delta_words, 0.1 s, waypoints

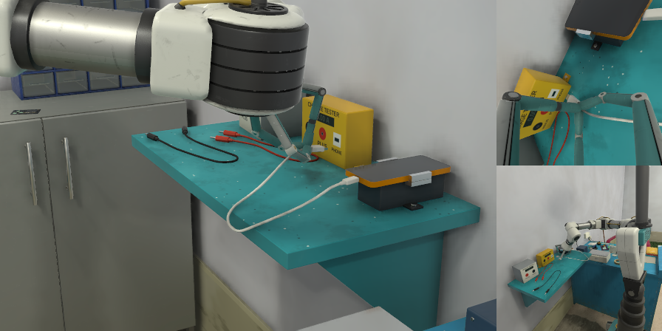R 107 346 1096, 57 78 25, -72 62 -32, 0, tips 0 -3 165, 6 3 168, -7 3 167. Camera 375, 0 31 95, 100 1 0

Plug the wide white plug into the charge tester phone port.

R right 10 up 2 away 21 tipaway 2 cw 2 tipright 4t500505498i489495494m509495495
